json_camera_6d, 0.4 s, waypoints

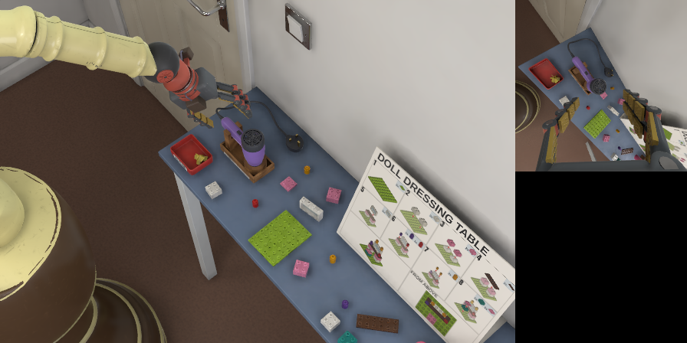R -71 -132 1654, 45 31 83, 88 -32 -36, 90. Base. Camera 2392, -5 -53 -85
{"arm": {"position": [-0.071, -0.132, 1.654], "rotation": [-0.158, -0.893, 0.420, 0.877, -0.323, -0.356], "gripper": 0.090}, "base": [0.000, 0.000, 0.000]}

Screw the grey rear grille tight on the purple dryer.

{"arm": {"position": [-0.099, -0.130, 1.635], "rotation": [-0.382, -0.784, 0.490, 0.752, -0.572, -0.328], "gripper": 0.090}, "base": [0.000, 0.000, 0.000]}
